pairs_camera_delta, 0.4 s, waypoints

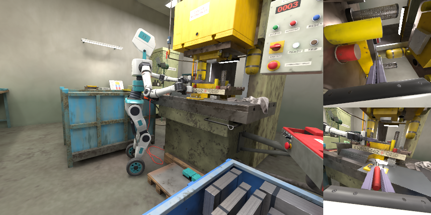R 262 -146 1233, 51 3 86, 85 11 -51, 23. L 487 -320 1672, 99 3 12, 5 -99 -16, 2. Base. Camera 890, 4 -99 -16

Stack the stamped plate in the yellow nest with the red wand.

R: position x=+0 y=+0 z=+0 rotation rx=+0.4 ry=+0.0 rz=-0.2 grip=-23 | L: position x=+10 y=+0 z=+11 rotation rx=-0.1 ry=+0.4 rz=+0.0 grip=-2 | base forward=+0 left=+0 turn_left=+0.0
